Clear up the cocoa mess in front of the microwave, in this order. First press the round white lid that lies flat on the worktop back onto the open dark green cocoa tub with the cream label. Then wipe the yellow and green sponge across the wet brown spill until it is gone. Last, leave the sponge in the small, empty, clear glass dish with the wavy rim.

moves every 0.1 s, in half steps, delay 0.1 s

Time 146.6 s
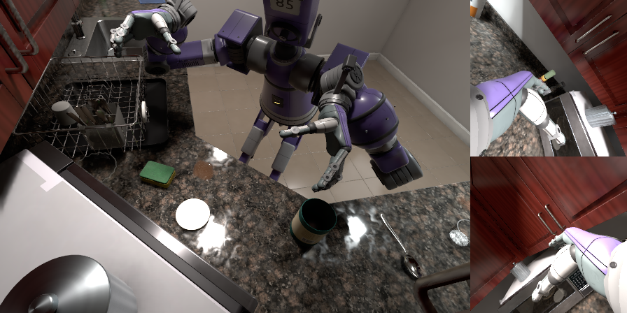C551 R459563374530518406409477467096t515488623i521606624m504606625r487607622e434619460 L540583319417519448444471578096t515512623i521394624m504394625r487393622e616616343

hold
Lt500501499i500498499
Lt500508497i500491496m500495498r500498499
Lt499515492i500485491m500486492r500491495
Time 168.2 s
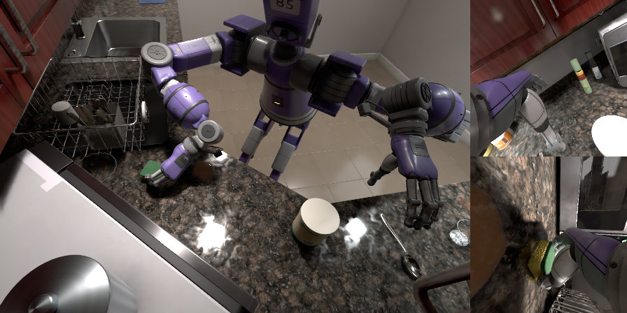C551 R452659357426564521473500404054t515511624i521582625m504580625r488578622e446602423 L590602309492591459499541591096t515521618i521386619m504384620r488384617e658602375

hold
Rt500505500
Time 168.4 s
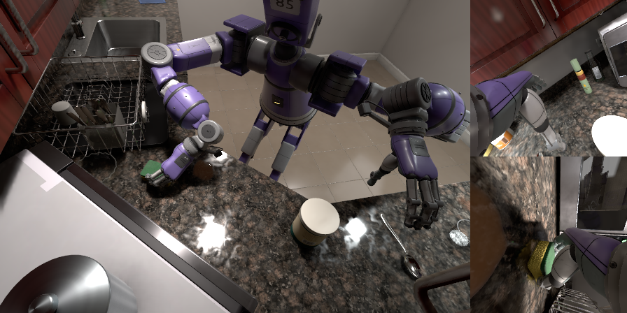C551 R452659357426564521473500404053t515511624i521580625m504579626r488577622e446602423 L590602309492591459499541591096t515521618i521386619m504384620r488384617e658602375

Ri500497500
hold
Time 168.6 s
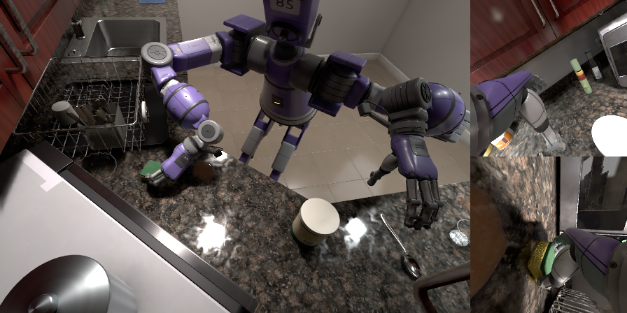C551 R452659357426564521473500404052t515511624i521579625m504578626r488577622e446602423 L590602309492591459499541591096t515521618i521386619m504384620r488384617e658602375

Rt500506500
Rt500510499i500495499m500497499r500496500
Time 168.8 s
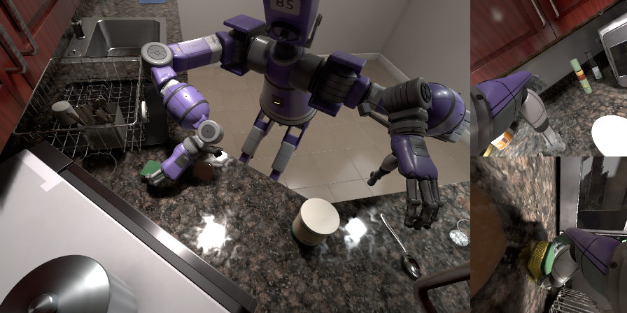C551 R452659357426564521473500404052t515512624i521579625m504578626r488577622e446602423 L590602309492591459499541591096t515521618i521386619m504384620r488384617e658602375

Rt502527495i500485498m500492498
Rt504542487i499476494m500486496
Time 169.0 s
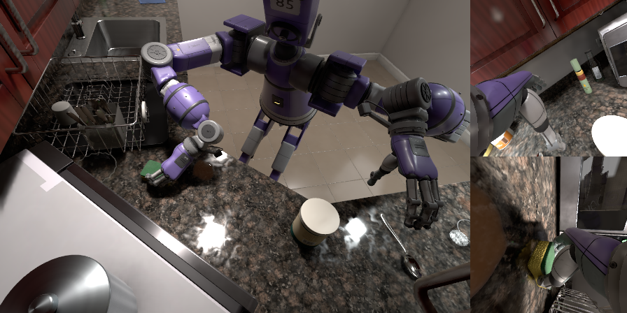C551 R452659357426564521473500404050t515513624i521579625m504578626r488576622e446602423 L590602309492591459499541591096t515521618i521386619m504384620r488384617e658602375

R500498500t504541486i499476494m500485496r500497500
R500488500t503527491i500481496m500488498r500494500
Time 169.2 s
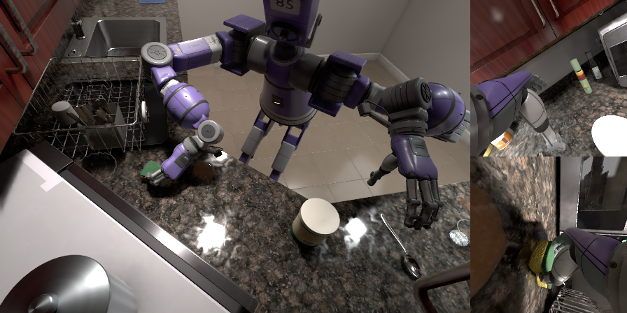C551 R452659357426564521473500404039t515521624i521575625m504576625r488573622e446602423 L590602309492591459499541591096t515521618i521386619m504384620r488384617e658602375

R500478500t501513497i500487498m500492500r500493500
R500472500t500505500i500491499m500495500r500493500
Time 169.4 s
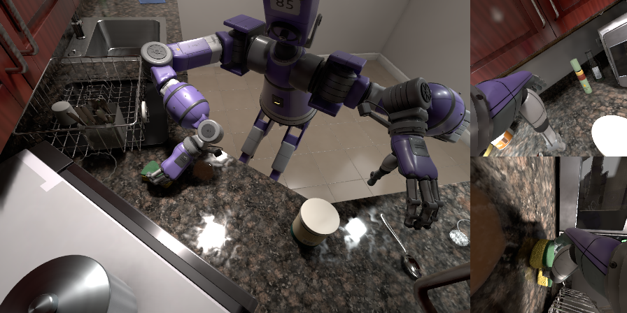C551 R452658357426564521473500404019t516535621i520569624m504569623r488571622e446601424 L590602309492591459499541591096t515521618i521386619m504384620r488384617e658602375

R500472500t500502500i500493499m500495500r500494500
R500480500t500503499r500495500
